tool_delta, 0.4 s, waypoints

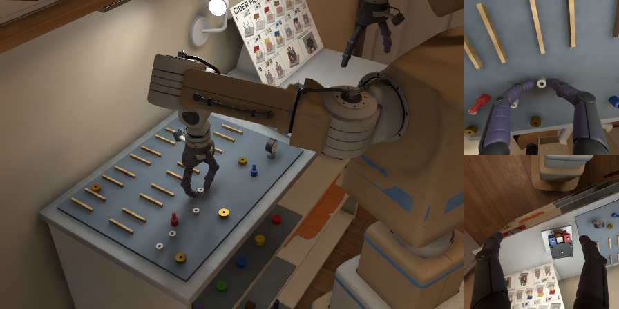R 348 605 1183, 0 100 0, -86 0 -52, 126, tips 0 -74 146, 0 74 147. L -80 846 936, 0 100 0, 69 0 72, 25, tips 0 21 146, 0 -21 147. Base. Camera 871, 0 62 78, 100 0 0

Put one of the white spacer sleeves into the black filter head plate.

R500500500 L500500503500500500491t500495500i500505500 B500500500
